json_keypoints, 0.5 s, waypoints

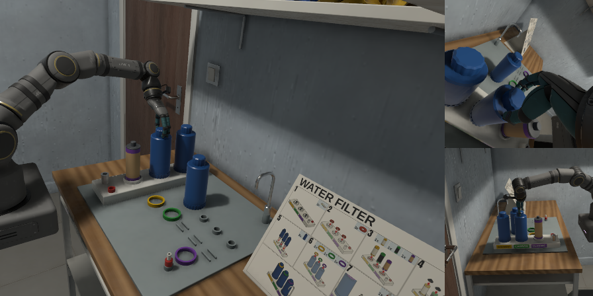R 557 93 220, 0 0 -100, -8 -100 0, 51, tips 13 8 104, 20 71 105, 6 71 105. Base. Camera 66 -805 608, 61 69 -39, 78 -62 12
{"arm": {"points": [556.8, 92.8, 340.0, 559.5, 128.5, 220.1, 553.8, 57.6, 219.9], "thumb": [12.7, 7.6, 104.0], "index": [20.5, 71.3, 105.0], "middle": [6.0, 71.5, 105.4]}, "base": [0.0, 0.0, 0.000]}

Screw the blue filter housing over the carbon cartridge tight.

{"arm": {"points": [558.5, 92.8, 340.0, 543.2, 125.7, 220.0, 573.2, 59.7, 220.0], "thumb": [12.7, 6.5, 104.5], "index": [20.0, 72.5, 105.4], "middle": [5.0, 71.3, 105.1]}, "base": [0.0, 0.2, 0.000]}
